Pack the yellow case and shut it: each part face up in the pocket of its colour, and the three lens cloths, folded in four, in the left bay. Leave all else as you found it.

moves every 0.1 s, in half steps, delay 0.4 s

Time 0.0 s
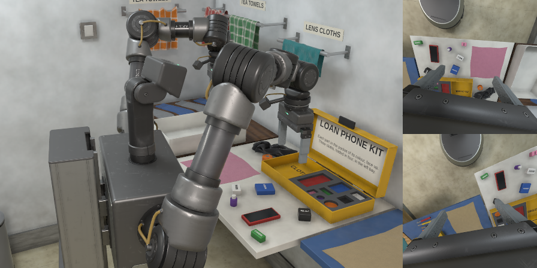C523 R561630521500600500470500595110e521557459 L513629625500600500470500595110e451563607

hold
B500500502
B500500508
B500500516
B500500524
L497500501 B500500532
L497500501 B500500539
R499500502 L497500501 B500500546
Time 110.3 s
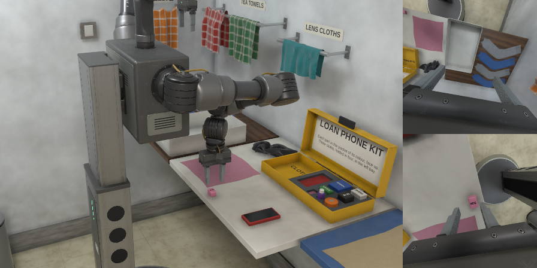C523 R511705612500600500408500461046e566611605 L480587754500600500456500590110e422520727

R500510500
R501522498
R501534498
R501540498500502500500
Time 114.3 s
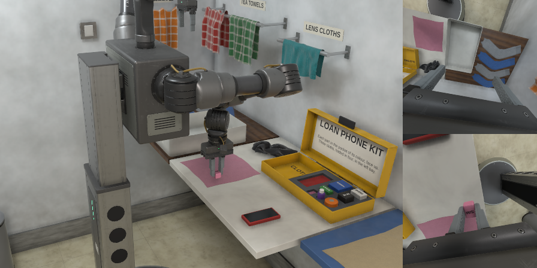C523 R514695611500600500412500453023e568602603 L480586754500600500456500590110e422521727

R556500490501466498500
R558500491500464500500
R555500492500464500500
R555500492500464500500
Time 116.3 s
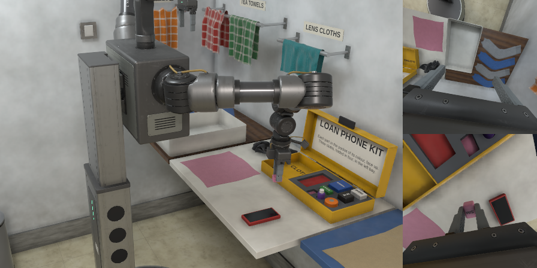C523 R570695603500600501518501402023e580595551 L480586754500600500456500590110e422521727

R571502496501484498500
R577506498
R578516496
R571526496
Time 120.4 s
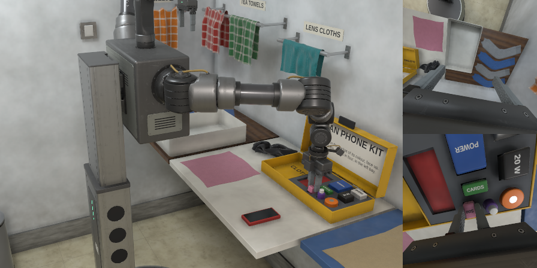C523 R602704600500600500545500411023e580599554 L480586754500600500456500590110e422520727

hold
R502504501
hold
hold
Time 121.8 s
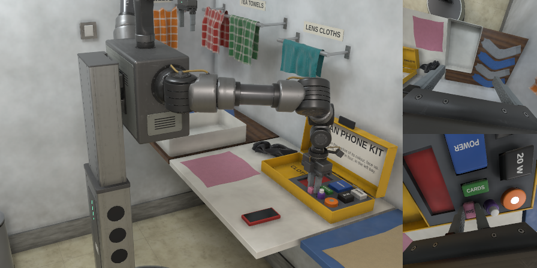C523 R602705600499600500545500411024e580601555 L480586754500600500456500590110e422520727

hold
hold
R500480500
R495460497
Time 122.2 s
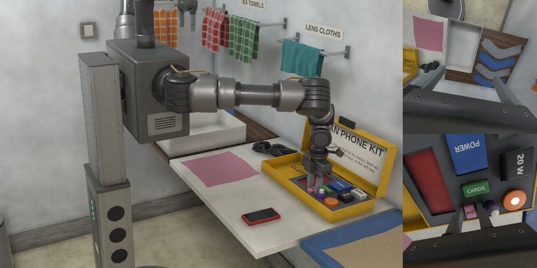C523 R602705601500600500545500411031e580600555 L480586754500600500456500590110e422520727

R480446491
R462448481e497458461
R457464478e496468463
R463482479500500500500e496482470
R479496488
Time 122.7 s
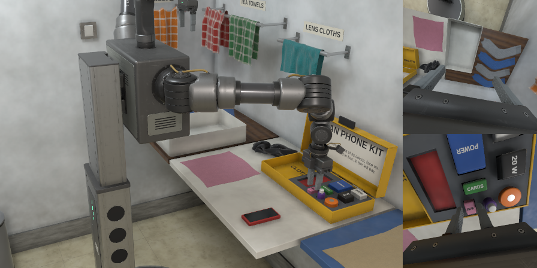C523 R601700600500600500545500411031e580598554 L480586754500600500456500590110e422520727

hold
hold
R500500500
hold
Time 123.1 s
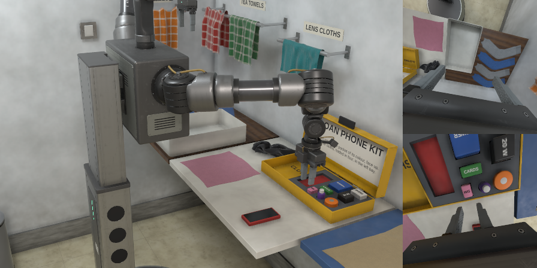C523 R594694596500600500545500411031e579592547 L480586753500600500456500590110e422521727

R490500494500500500540
R476502486500500500540
R458504476501502498540
R441506467502502497532
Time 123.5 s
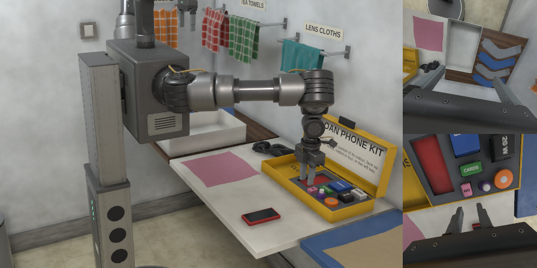C523 R593694596500600500545500411031e579592546 L480586754500600500456500590110e422520727

R429508460
R425508458501502498500
R426508461501502498500e491506463
R428508462501502498500e492506470
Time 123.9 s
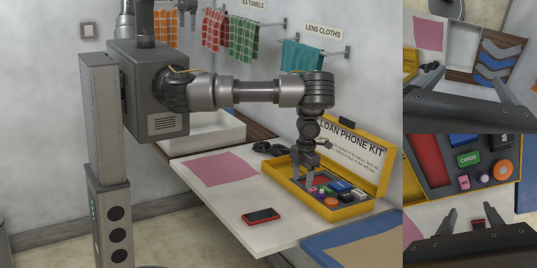C523 R587694593501600501545500411068e579592543 L480586754500600500456500590110e422520727

R428510462501502498500
R428514462501502498500e492532466
R430526461501502498500e492546466
R437540465
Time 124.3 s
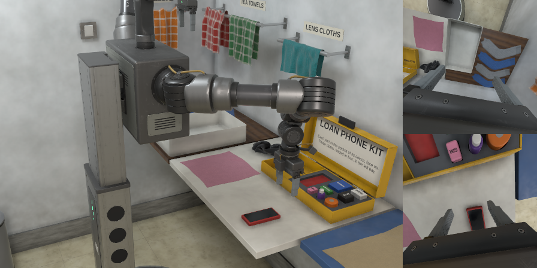C523 R572696585503600502544500410079e577594534 L480586753500600500456500590110e422521727

R448546473
R464540482
R480526491
R491512495
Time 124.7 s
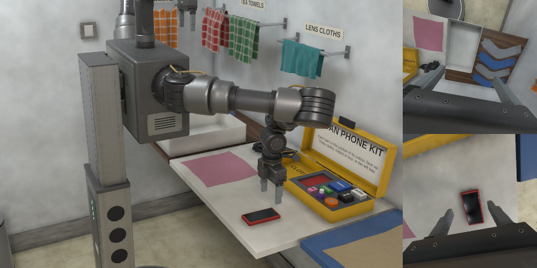C523 R558700577505600502542500409079e575599527 L480586754500600500456500590110e422520727

hold
hold
hold
R500510500
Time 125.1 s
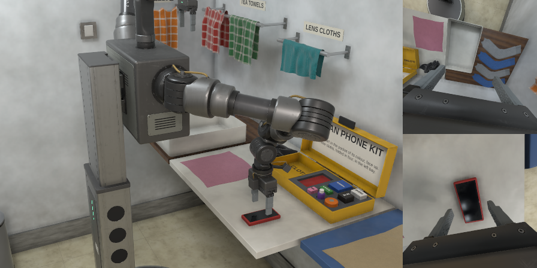C523 R551707574504600502542500409079e574607525 L480586754500600500456500590110e422520727

R500522500
R500536500
R502542501
R502538501
R500528500
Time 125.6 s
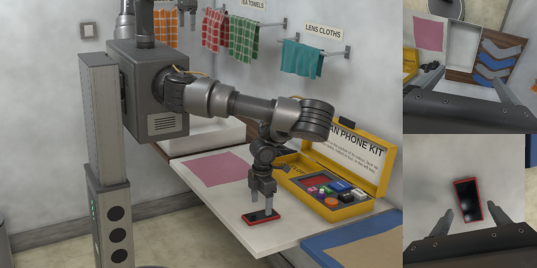C523 R551708573504600502542500409079e574608525 L480586754500600500456500590110e422520727

R500514500
hold
hold
hold
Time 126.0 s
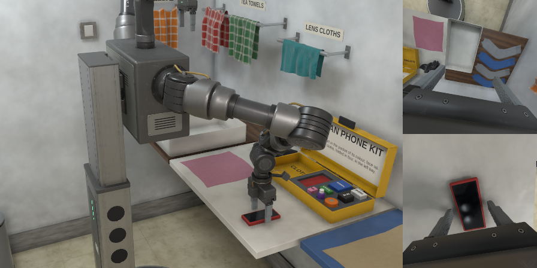C523 R552715574504600502542500409079e573613526 L480586754500600500456500590110e422521727

R500500500500500500492
hold
hold
R500498500500500500492
hold
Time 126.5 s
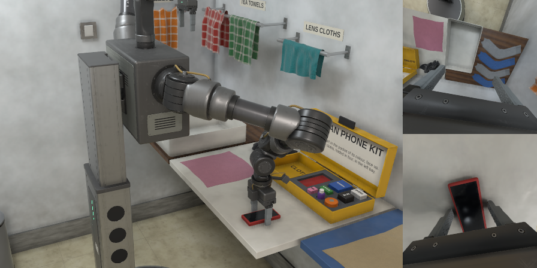C523 R552717574504600502542500409079e573615525 L480586754500600500456500590110e422520727

R500500500500500500492
hold
R500500500500500500492
hold
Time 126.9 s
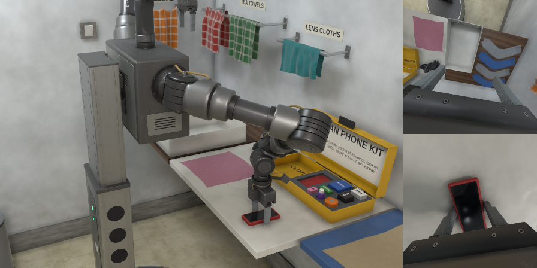C523 R552717574504600502542500409065e573615525 L480586754500600500456500590110e422520727

hold
hold
hold
hold
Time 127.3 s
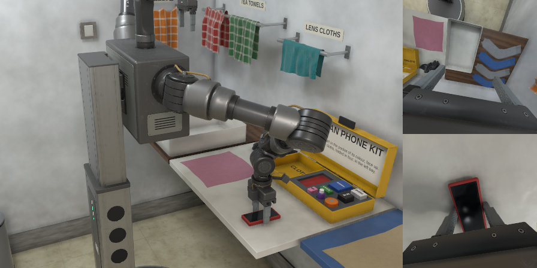C523 R552717574504600502542500409059e573615525 L480586754500600500456500590110e422520727

hold
R500486500
R502470505
R509458521501498498500
R514454533e516460537
R519452543500498500500
R522454547499496502500
R523460549
R524464550500496500500
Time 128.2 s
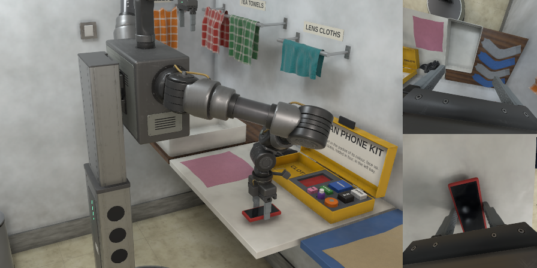C523 R552712575505600503543500410059e574611526 L480586753500600500456500590110e422520727

R529474551
R534482554
R539490554
R540494555
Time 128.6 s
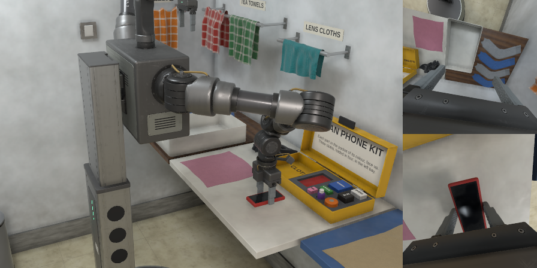C523 R557703584504600502545500411059e577603535 L480586754500600500456500590110e422520727

R545498551
R549498544
R553498537e502492529
R556498531e502492524
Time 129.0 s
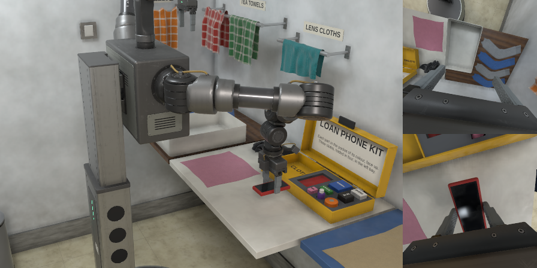C523 R563699595504600502546500411059e579600544 L480586754500600500456500590110e422520727

R558500531e501496526
R560500532e501500526
R560500532e501498531
R561498530
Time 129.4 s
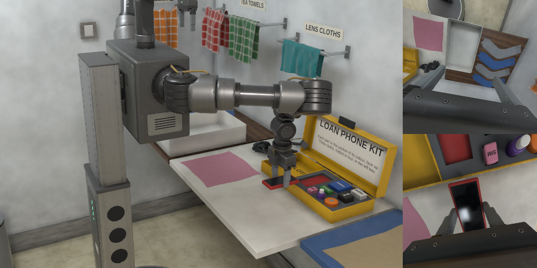C523 R573699604504600502546500411059e580599551 L480586754500600500456500590110e422521727

R559498529
R559500529
R558500531
R558500531
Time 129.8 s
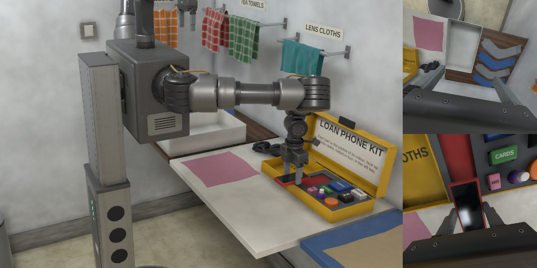C523 R585699611504600503546500411059e580599557 L480586754500600500456500590110e422520727

R557504530
R553508528
R536516518
R517522507
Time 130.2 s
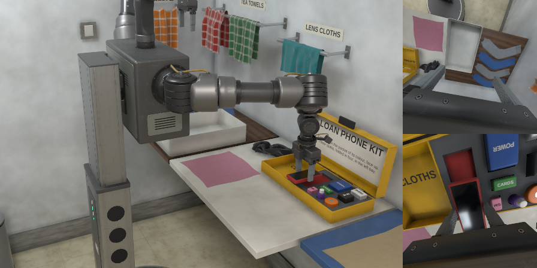C523 R598699617504600503546500411059e580599564 L480586754500600500456500590110e422520727

hold
hold
R500498500
hold
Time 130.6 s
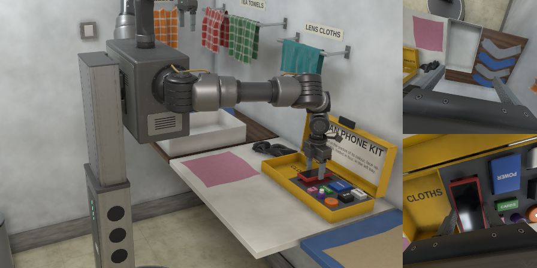C523 R608701622504600503546501411059e579602573 L480586754500600500456500590110e422520727

hold
hold
hold
R498500499
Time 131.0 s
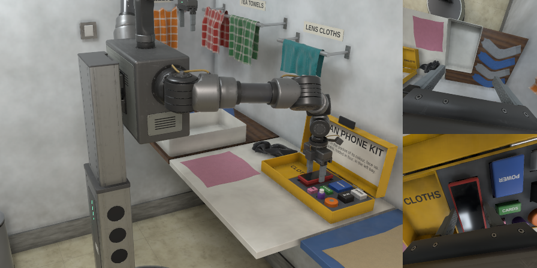C523 R608703622504600503546500411059e578604574 L480586753500600500456500590110e422520727

R498504499
R498508499
R500510500
R500508500
R500506500
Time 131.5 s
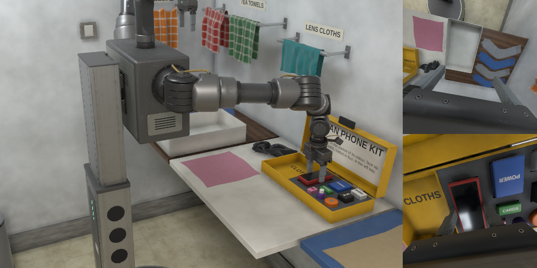C523 R608704622504600503546500411059e578604574 L480586754500600500456500590110e422520727

hold
hold
hold
R498502499500502500510
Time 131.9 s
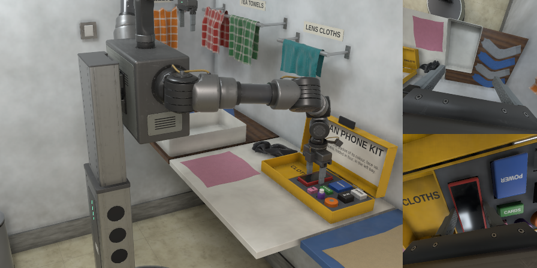C523 R608706622504600503546500411059e578605574 L480586754500600500456500590110e422520727

hold
hold
hold
R499502502
hold
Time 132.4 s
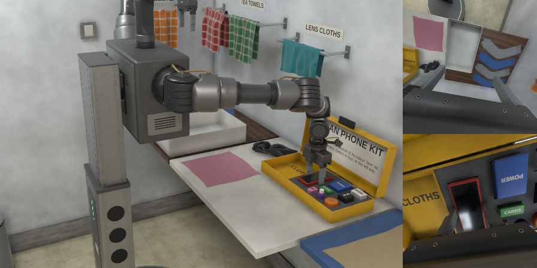C523 R608706622505600502545500411059e578605575 L480586754500600500456500590110e422520727

hold
R500480500
R497458501
R482440499
R462440495500498500500
